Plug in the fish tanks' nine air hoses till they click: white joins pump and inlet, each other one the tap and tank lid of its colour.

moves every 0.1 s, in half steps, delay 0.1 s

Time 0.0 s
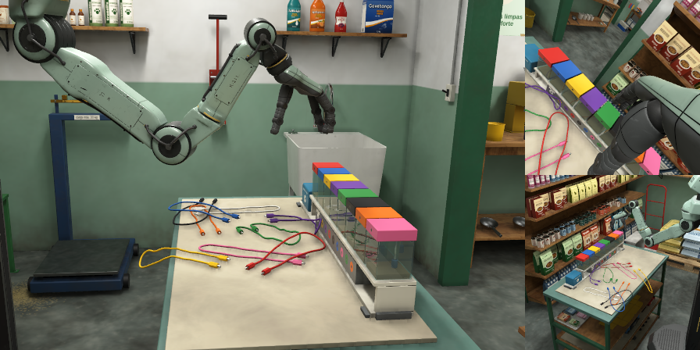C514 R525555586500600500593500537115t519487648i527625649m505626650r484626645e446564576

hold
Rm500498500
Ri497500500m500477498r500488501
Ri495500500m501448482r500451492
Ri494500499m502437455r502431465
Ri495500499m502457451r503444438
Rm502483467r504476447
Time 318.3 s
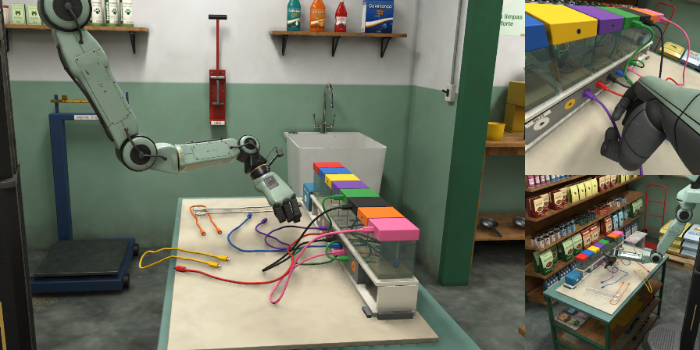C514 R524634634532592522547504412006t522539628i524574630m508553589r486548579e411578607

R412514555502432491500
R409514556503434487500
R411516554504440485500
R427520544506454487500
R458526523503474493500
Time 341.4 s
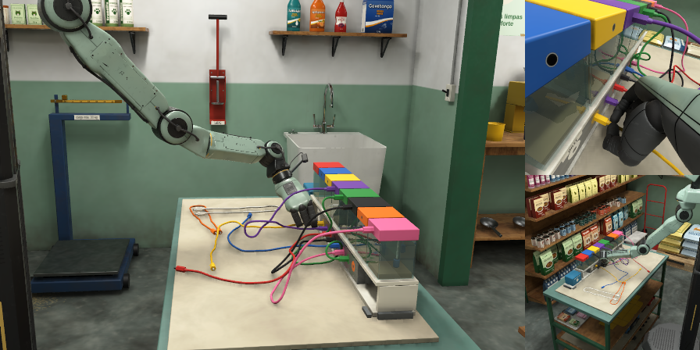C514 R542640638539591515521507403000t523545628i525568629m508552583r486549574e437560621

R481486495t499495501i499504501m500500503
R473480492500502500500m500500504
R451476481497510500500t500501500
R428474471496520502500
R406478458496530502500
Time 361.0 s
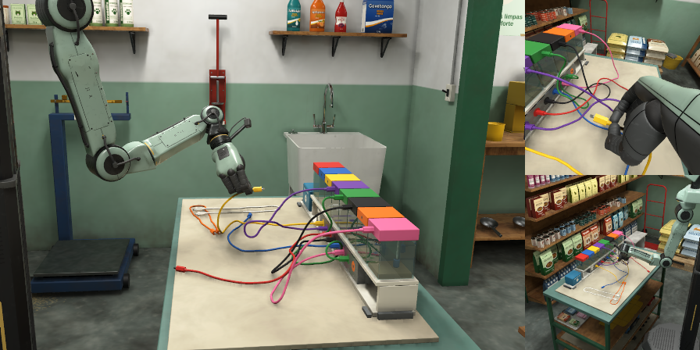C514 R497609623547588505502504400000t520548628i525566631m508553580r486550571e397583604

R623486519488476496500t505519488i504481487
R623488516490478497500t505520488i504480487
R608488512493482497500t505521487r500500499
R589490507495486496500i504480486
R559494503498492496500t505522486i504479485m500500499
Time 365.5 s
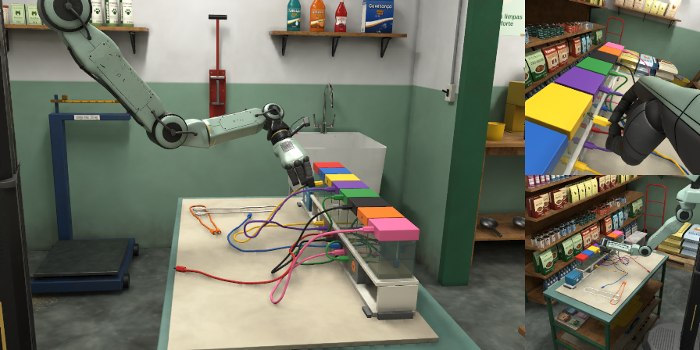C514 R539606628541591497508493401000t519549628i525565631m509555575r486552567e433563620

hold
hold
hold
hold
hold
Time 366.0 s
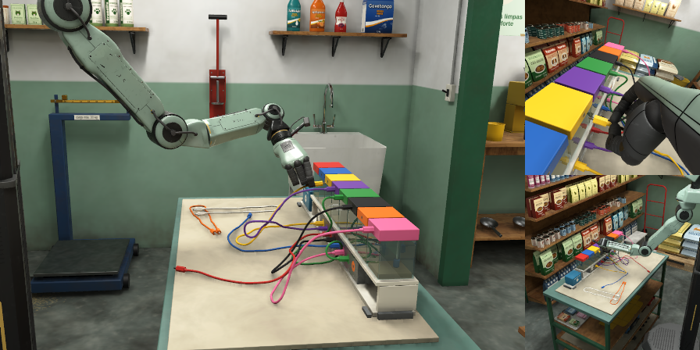C514 R539606628541591497508493401000t519549628i525565631m509554575r486552567e433563620

hold
hold
hold
R503496502501502498500
R508494506
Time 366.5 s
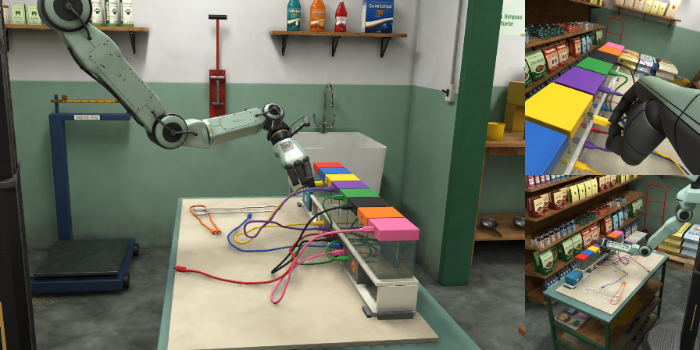C514 R539606628541591497508493401000t519549628i525565631m509554575r486552567e433563620

R509494505
R509498502
R509500502
R509498502
R507498501t505515492i503485491
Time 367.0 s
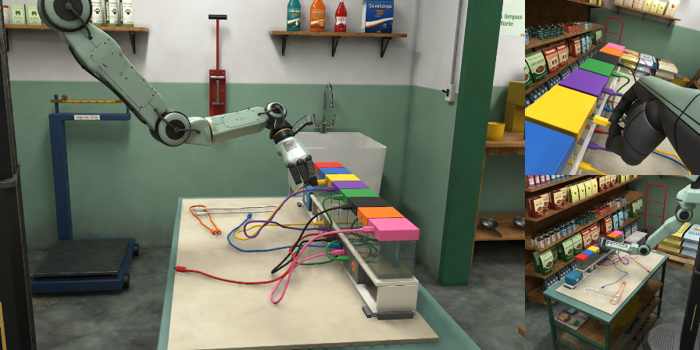C514 R541605629541591497507493400000t519549628i525565631m509554575r486552567e435561621

Rt506517490i504483489
Rt506520487i504480486
Rt507523485i505478484
Rt508525483i506476482
Rt508527481i506474480
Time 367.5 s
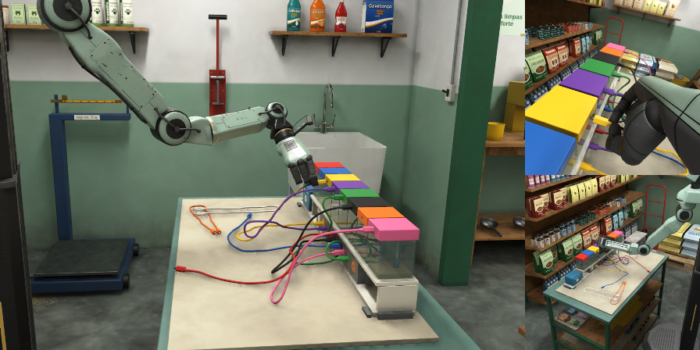C514 R541605629541591497507493400000t519549628i525565631m509554575r486552567e436561621

R505496504
R506494505
R506492505
R505492507
R505492507
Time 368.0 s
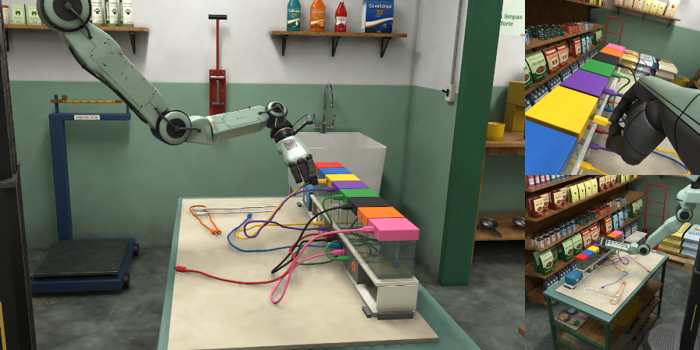C514 R541605630541591497507493400000t519550628i525565631m509554575r486552567e436561621

R511490506
R540486511
R566482514
R543488507
R501504498
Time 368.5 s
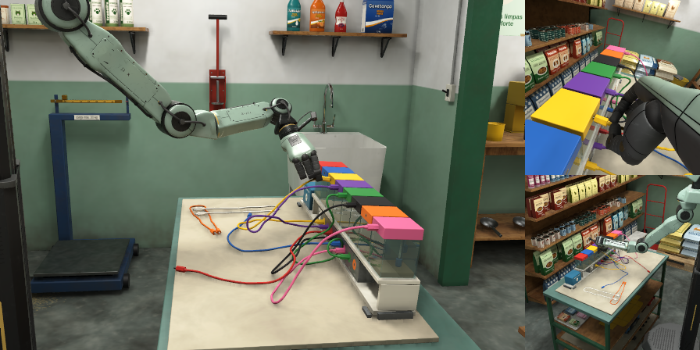C514 R546602632541591496506493400000t519550628i525565631m509554575r486552567e442555624

R483510496
R487504497
hold
hold
hold
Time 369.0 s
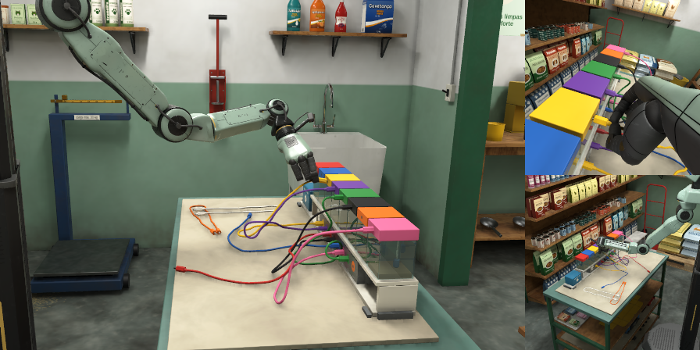C514 R542603631541591497507493400000t519550628i525565631m509554575r486552567e437559622

hold
R513498503
hold
hold
hold
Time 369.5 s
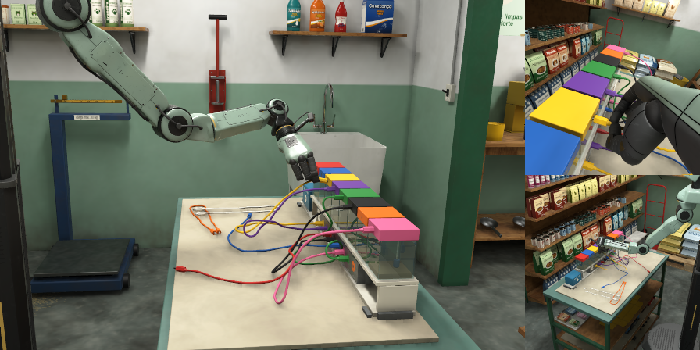C514 R542603631541591497507493400000t519550628i525565631m509554575r486552567e437559622

hold
hold
hold
hold
hold
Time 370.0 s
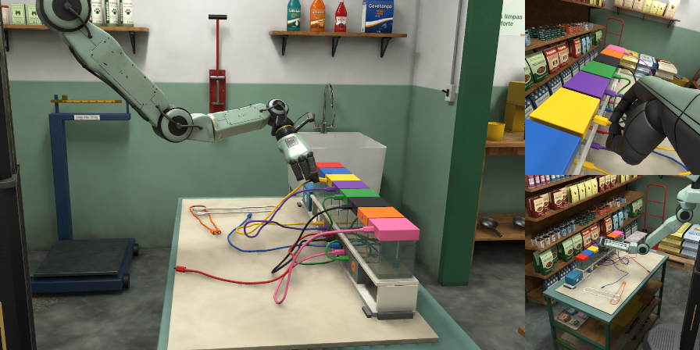C514 R542603631541591497507493400000t519550628i525565631m509554575r486552567e437559622

hold
R507500501
R501502498
R501502498
R508500499
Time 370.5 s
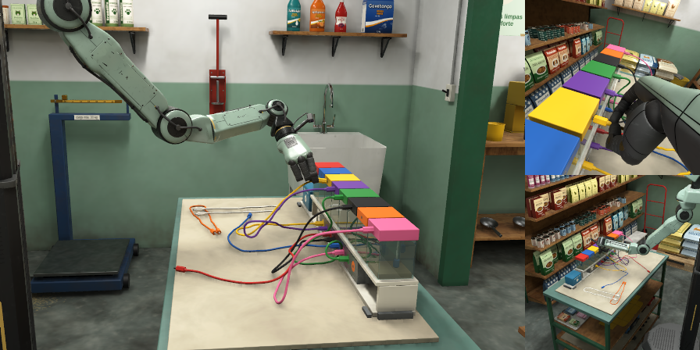C514 R542604630541591497507493400000t519550628i525565631m509554575r486552567e437560622

R536490506
R566482514
R547488509
R500506497
R478512495
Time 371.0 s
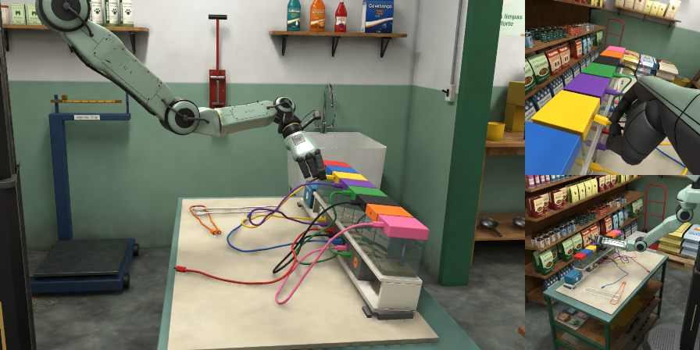C514 R547602631541591497507493400000t519550628i525565631m509554575r486552567e442554624

R485504496
hold
R512498502
hold
hold
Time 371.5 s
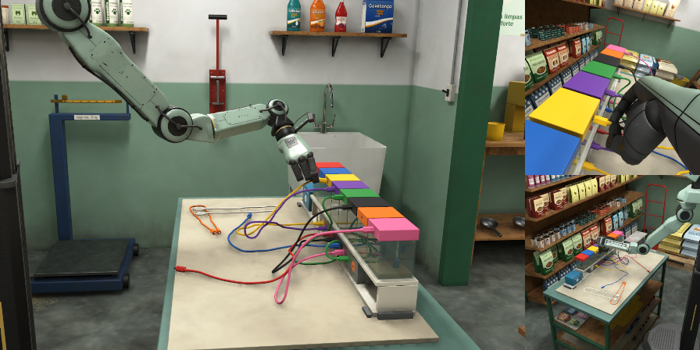C514 R542603630541591497507493400000t519550628i525565631m509554575r486552567e437559622

hold
hold
hold
hold
hold
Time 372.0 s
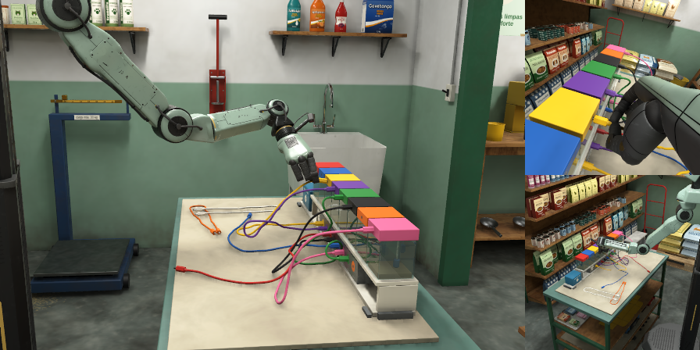C514 R542603630541591497507493400000t519550628i525565631m509554575r486552567e437559622

hold
hold
hold
hold
hold
R507500498
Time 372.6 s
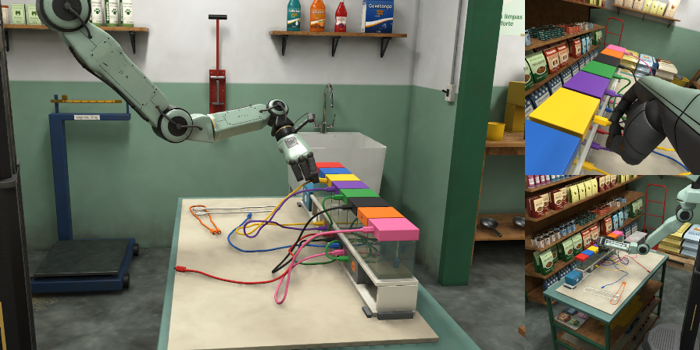C514 R542603630541591497507493400000t519550628i525565631m509554575r486552567e437559622

R501502496
hold
R507500501
R535490508
R564482516
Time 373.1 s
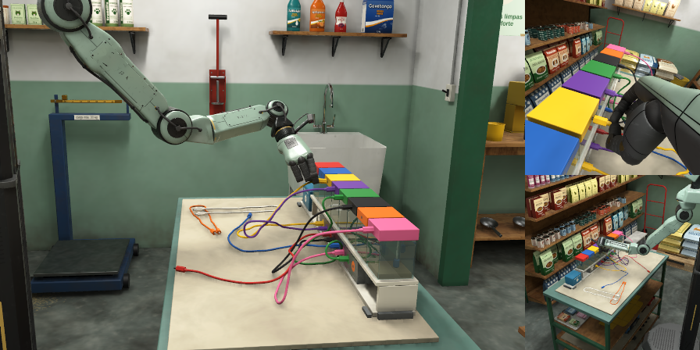C514 R542604630541591497507493400000t519550628i525565631m509554575r486552567e437560622

R547488509
R500506497
R479512494
R487504494
R500500497
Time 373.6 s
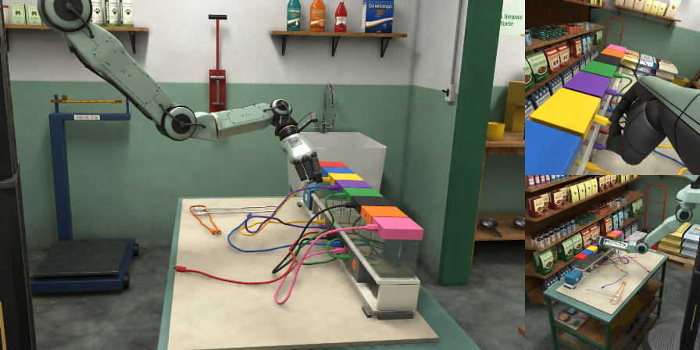C514 R544603631541591497507493400000t519550628i525565631m509554575r486552567e438558622

hold
Rt508525482i506475481
Rt508526482m500500501r500499501
Ri506474480
hold
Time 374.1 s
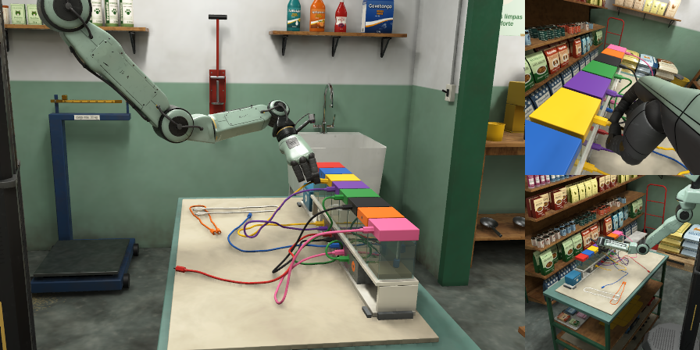C514 R543604630541591497507493400000t519550628i525565631m509554575r486552567e438559622

Rt507524484i505476483
Rt507522486i505478485m500499501
R506496502t506519488i504481487r500500501
Rm500499502
Rt506517489i504483488r500499502
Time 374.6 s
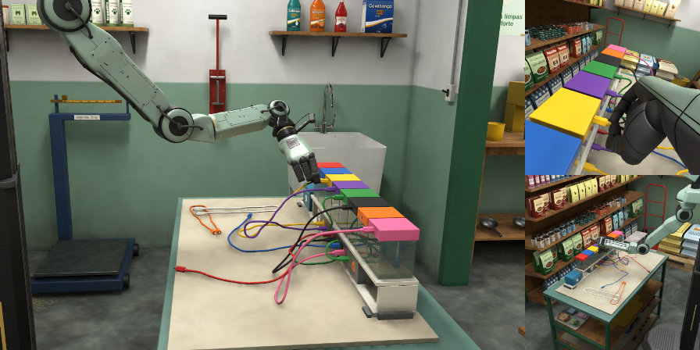C514 R543604630541591497507493400000t519550628i525565631m509554577r486551568e438559622

R503498500t504508494i502492493m500499505r500498505
R500500500t503495499i500503498m500498506r500499506
Rt503490501i499508500m499500509r500499507
R497496500t503489501i499509500r500499506
R491494498r500499505
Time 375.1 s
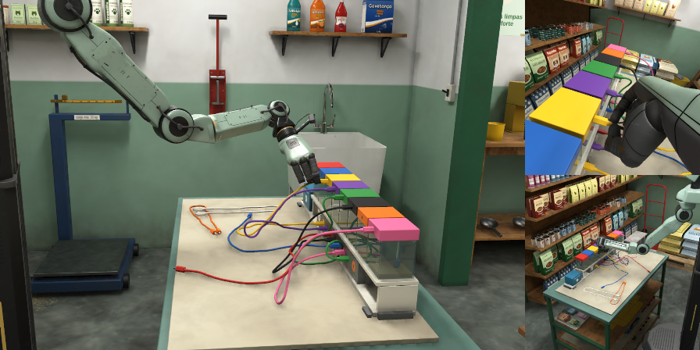C514 R543604630542591497507493400000t521545628i525569630m508552585r486549575e437559622

R486490499t500498500i499502500m500500502
R482484501r500500501
R471484507499492502500t500501500i500499500
R451490520498476506500
R435502530498464509500
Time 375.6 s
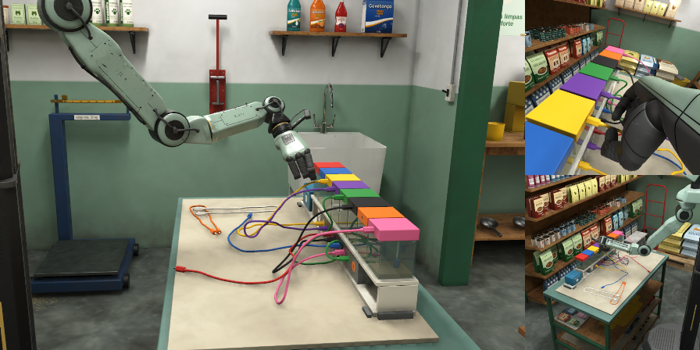C514 R539601631541591498510493401006t522539628i524574631m508552589r486548580e433563621

R428524539501450508500
R427546547502438510500
R424562550504430508500
R423572554505428507500
R419578556507428501500
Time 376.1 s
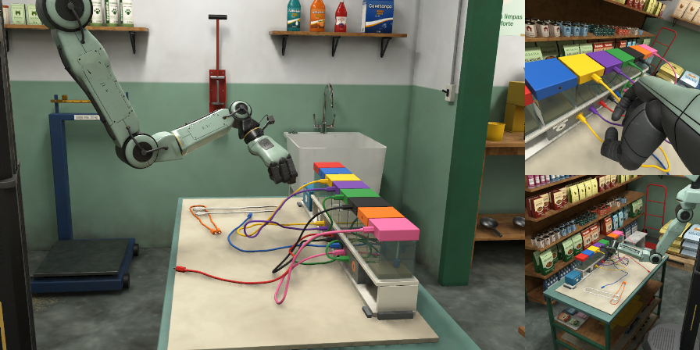C514 R519609643530594516557496418005t522539628i524574630m508552589r486548580e410578611

R418576555510430498500
R415576552512436494500
R413578551515442491500
R422572543515452491500
R437564534512464492500
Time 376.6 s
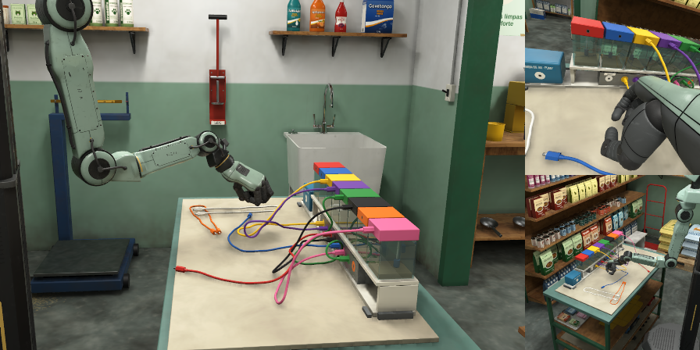C514 R495630659515591538595498468005t522539628i524574630m508552589r486548580e385585595

R460550522511478493500
R481538508507490498500
R496522502503496500500
hold
hold
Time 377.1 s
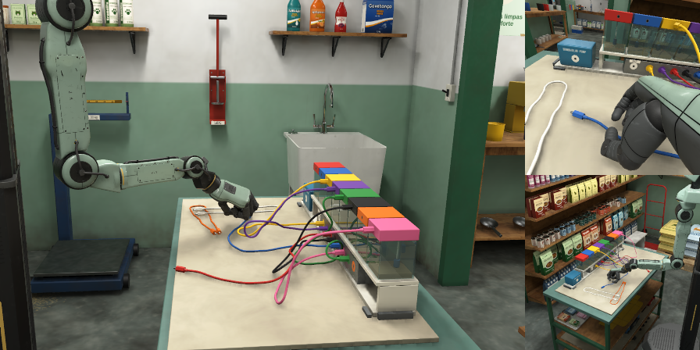C514 R485642664511588546599495486005t522539628i524574630m508552589r486548580e377586590

hold
R510502523500502500500
R521506547500504500500
R526512557500504500500
R524520553500504500500
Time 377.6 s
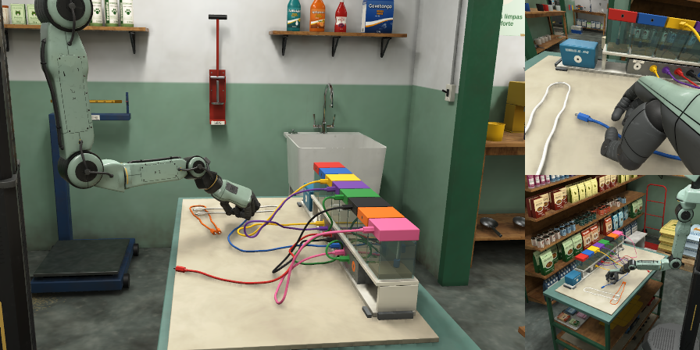C514 R487643669512588546599495485005t522539628i524574630m508552589r486548580e381585593

R518526538500504500500
R510530523
R504526511
R502520504
R500512500
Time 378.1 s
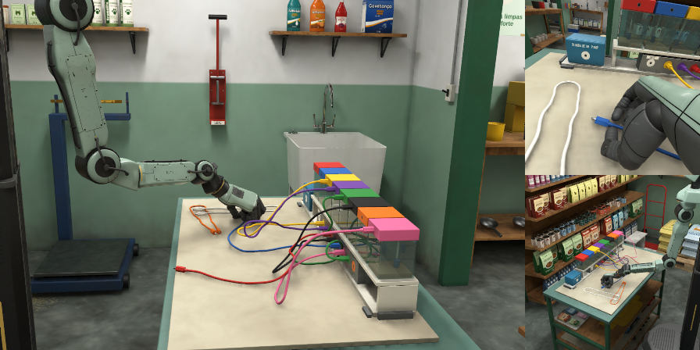C514 R491650679513588546598495482005t522539628i524574630m508552589r486548580e389584600

hold
Rt499500502
hold
Rt499499502i500498500
Rt499502501i500495500
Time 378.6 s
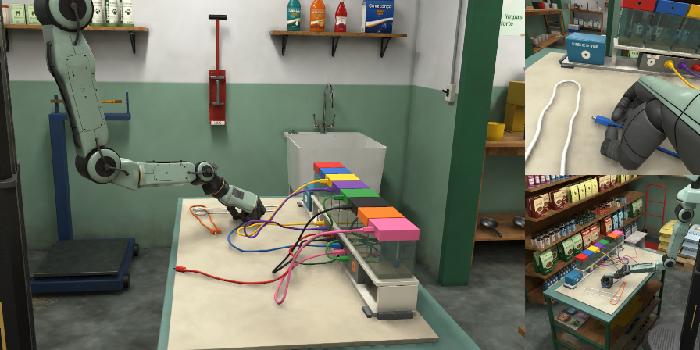C514 R491650679513588546598495482004t523540628i524574630m508552589r486548580e389584600

R501508498t499503501
Ri500495500
Rt499503501i500495500
R503508500t499503501i500495500
Rt500504501i501495500
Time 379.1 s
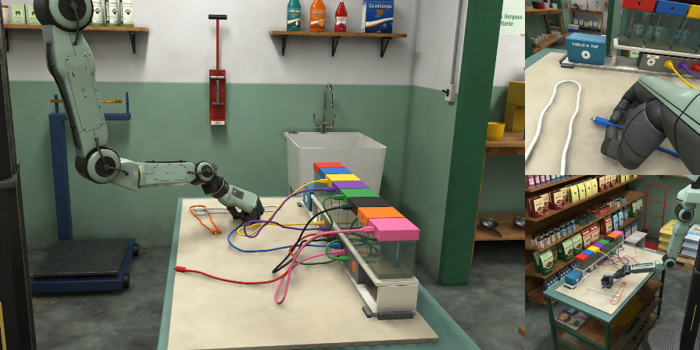C514 R491650679513588546598495482000t523541628i525567631m508552589r486548580e389584600

Rt499504500
Rt499505500i500499500
Rt500505498i501495497r500500499
Rt501516492i503485490m500500497r500500497
Rt503525484i505476482m500500496r500500496
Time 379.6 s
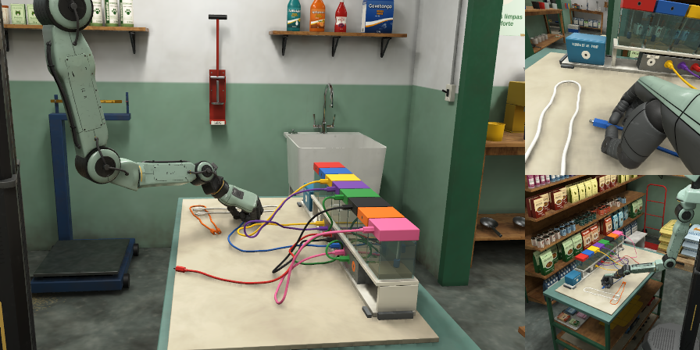C514 R491650679513588546598495482000t523542628i525563631m508552589r486548579e389584600

Rt504528482i506475480m500500496r500500496
Ri506475480m500500496r500500497
R501506498t504528483m500500496r500500497
R501498498m500500496r500501497
R501490498t504528482m500500496r500501497
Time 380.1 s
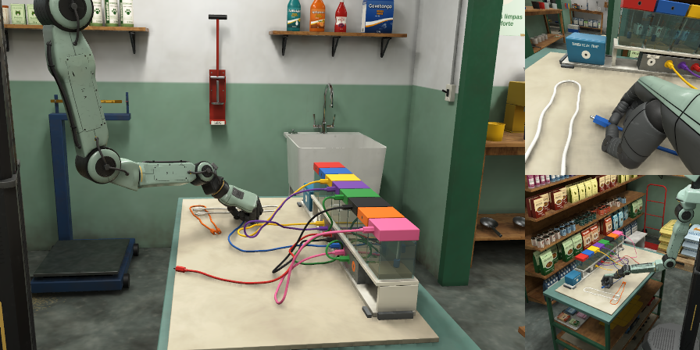C514 R491650679513588546598495482000t523544628i525561630m508552582r486549573e389584600

R501472498t505527483i506477481m500500496r500501497
R498456499t505523487i505479485m500500497r500501497
R498452499t504519490i504482488m500500497r500501497
R500460500t503516492i503486490m500501497r500501497
R502478501t503515493i503487491
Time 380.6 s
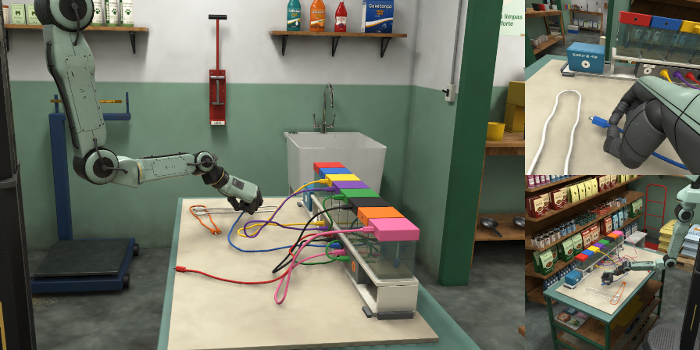C514 R491640678513588546598495482000t521544629i525561631m508553576r486551568e388585599

Rm500502499r500502498
Rt504514493m500501500r500501500
Rt503511495i502490494m500500501r500500501
R500496500t503508496i502492495m500499503r500499502
R504488498499504502500t503505498i501495497m500499504r500498504
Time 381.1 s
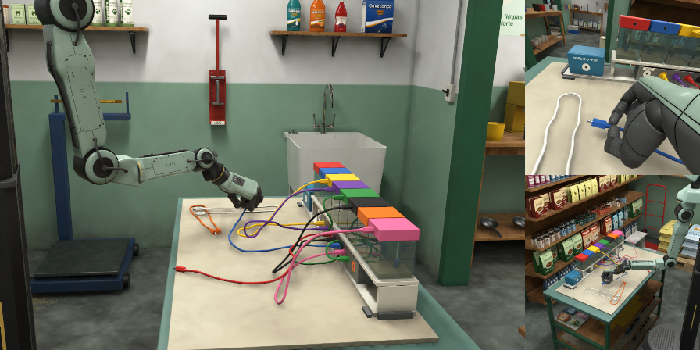C514 R491639679513588546598495482000t520544629i526561631m508554575r486552567e388585599

R513478493498510503500m500499505r500498505
R535466479495526509500m500499505r500499504
R559454465492544514500m500500504r500499503
R575444455492562514500m500500503
R581440447490574512500r500500502
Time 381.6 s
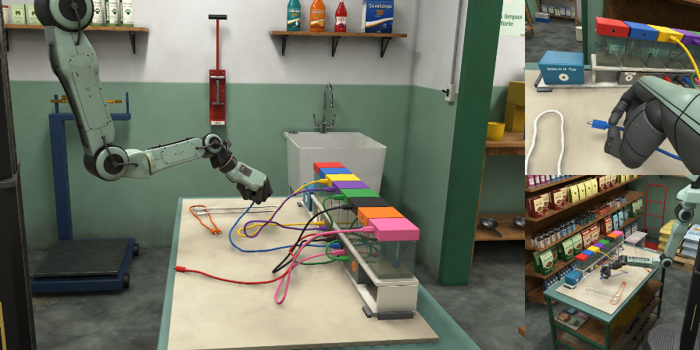C514 R501630672517591538591501458000t519544629i526562632m508553583r486549573e394583603

R578438444489578507500i501493496
R575438445490578502500t504507497
R569438445491576498500i501492495
R567438448491574493500t503508497
R563444456492564491500t504509496i502491494
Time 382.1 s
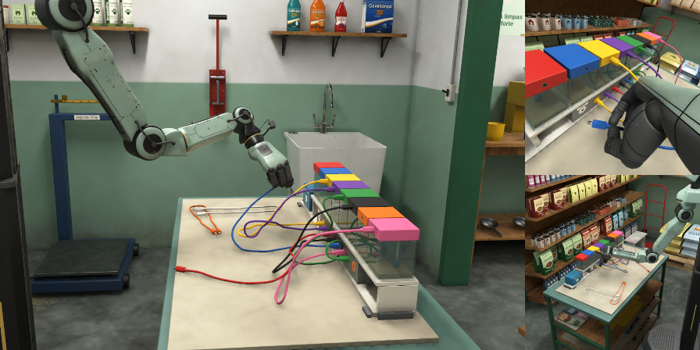C514 R522613656534593514540499408000t519544629i525562631m508553584r486549575e417572621

R560452463492552491500
R551468474493534492500
R536484490495514496500t503506498i499494496
R520494498498504499500t502505498m500500501
hold
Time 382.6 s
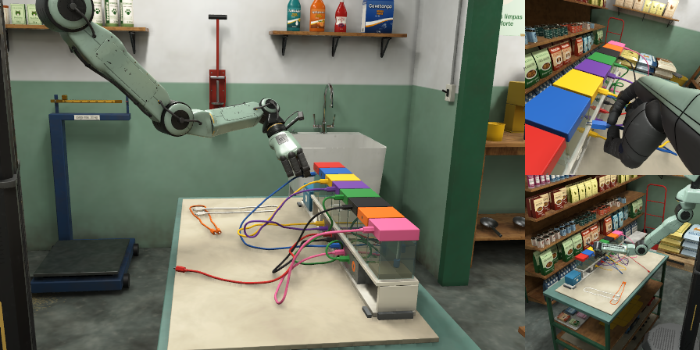C514 R536604649541591496507493400000t520544629i527562632m508553584r486549575e435556631

R500500500t503505498
hold
hold
R504500498
R509500495
R511500496
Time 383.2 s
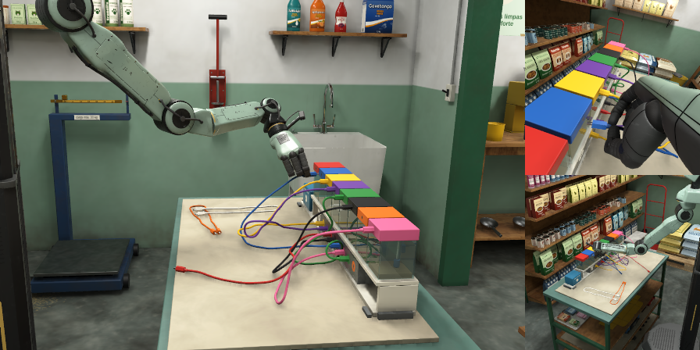C514 R537604649542591497507493400000t519544629i526562632m508553585r486549575e437555632

R510500498
R510498500
R510498503
hold
R506498502t503506498
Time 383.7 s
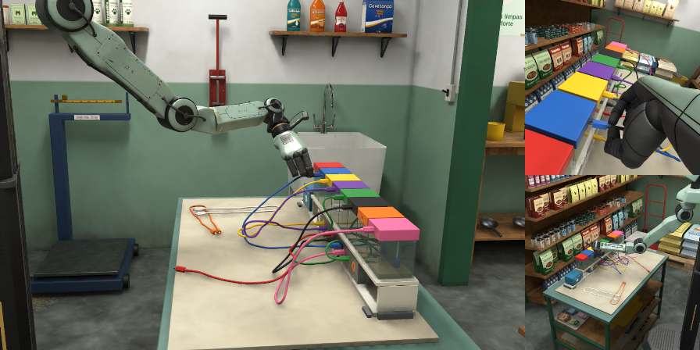C514 R540604648541591496507493400000t519544629i526562632m508553585r486549575e439553632

Rt503507497m500500499
Ri501492495
Rt504508497
Rt504508496i501491494
R503500505t504509496
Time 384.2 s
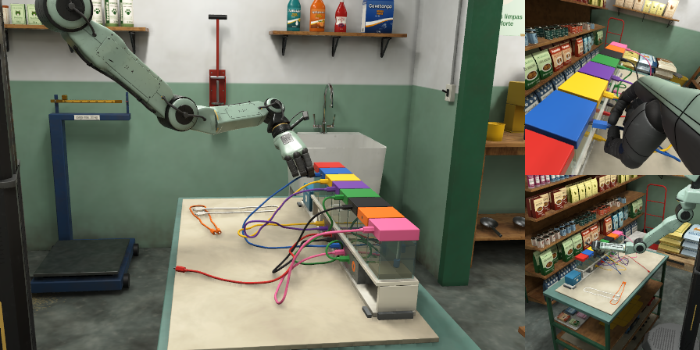C514 R540604648542591496507493400000t520544629i527562632m508553584r486549575e439553632

R504500508
R506498512t503510496i498490494r500500499
R506498515t503510495
R517494517t503511495i498489493
R541488520m500500499
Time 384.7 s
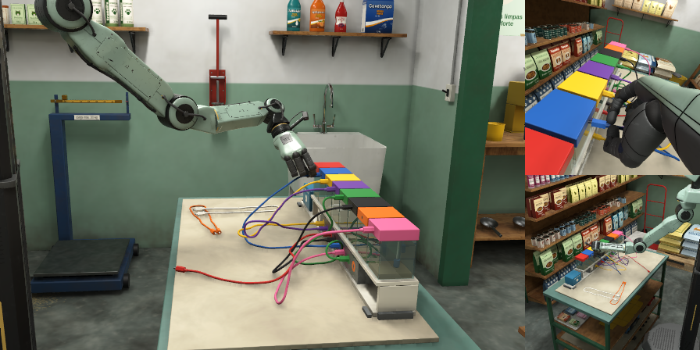C514 R539604649541591496506493400000t521544629i530562632m508553584r486549574e439552633

R555484521t503512494i499488492
R554486515
R523496506t505512494i503486491r500500499
R489510501t504512494i501485491m500500499
R477512500t504513493i502485491
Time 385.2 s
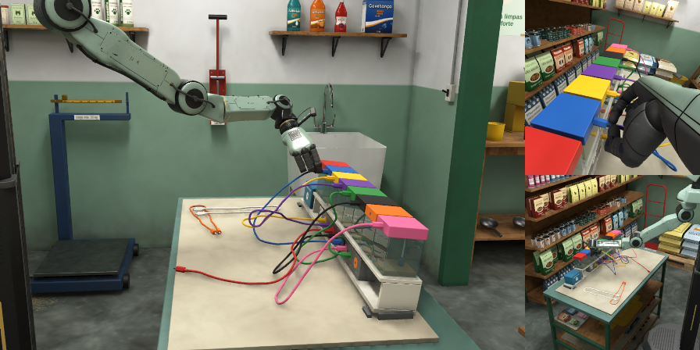C514 R546602651542591496506493400000t519545629i526563631m508553583r486549574e446543636

R487504500i503484490
R502496501t505514493r500500499
R504498501t505515492i503483489m500500499
hold
Rt505516491i503482488
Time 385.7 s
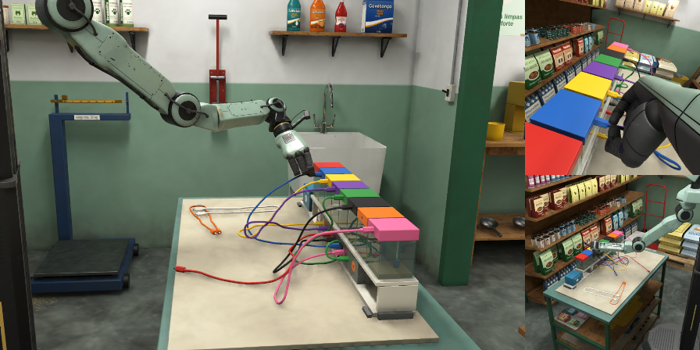C514 R541604651542591497507493400000t519545629i525563631m508553582r486549572e441550634

Ri503482488
Rt505517490i503481487m500500499r500501499
hold
Rt506518490
Rt506519489i504480486
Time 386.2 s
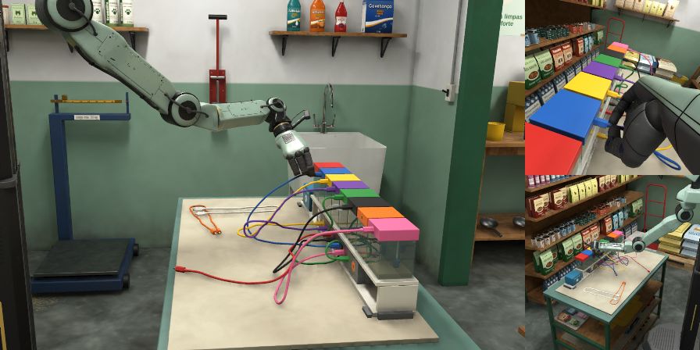C514 R541604651542591496507493400000t519545629i525563631m508553581r486550572e441550634

hold
Rt506520488i505479485m500501499r500500499
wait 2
R502500501t506518489i505481486
Rt504509494i502492493m500500502r500499504
R500500500t504498499i500505498m500499508r500498508
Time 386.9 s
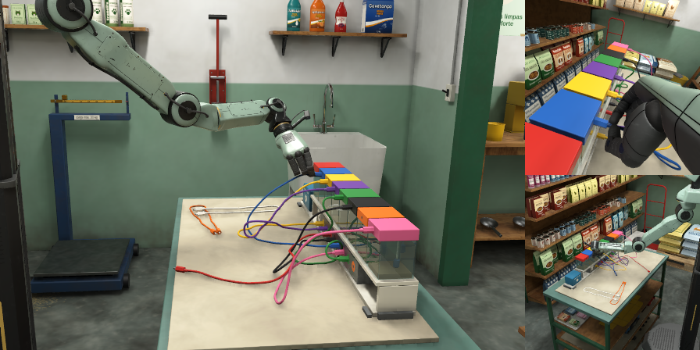C514 R541604651542591497507493400000t519545629i525563631m508553580r486550571e441550634

R499500502t503494500i499510499m500500506r500498508
R494494501t504493501i499510500m500502504
R490486500m500500503r500500502
R481466498t500499501i499502501m500499503
R474444497
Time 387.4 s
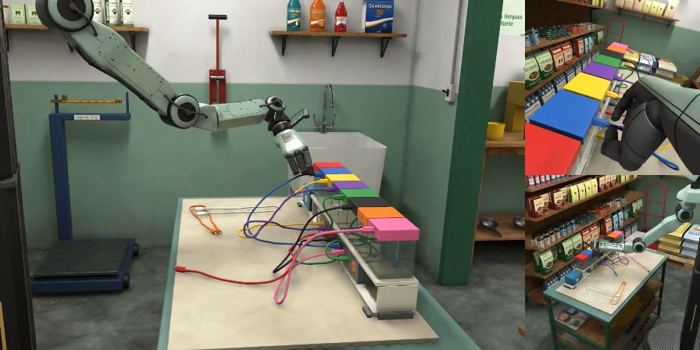C514 R540602651542591497507493400006t523539628i524574630m508554587r486548580e440551634

R471432497t499501500i500499500
R471432497
R473432499
R473432499
R474432497
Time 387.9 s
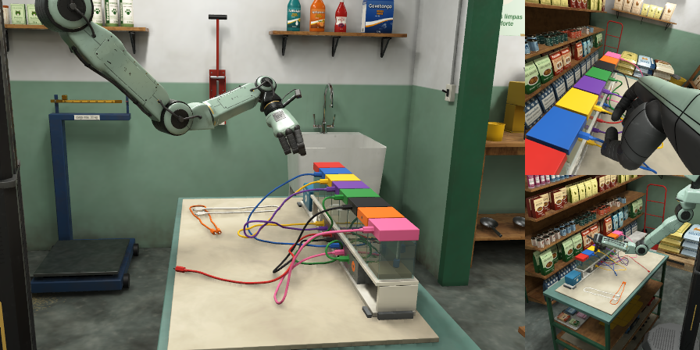C514 R533585650542591497507494400005t522539629i524574631m508553589r486548580e435556632

R474436497
R484462497
R496488499
hold
hold
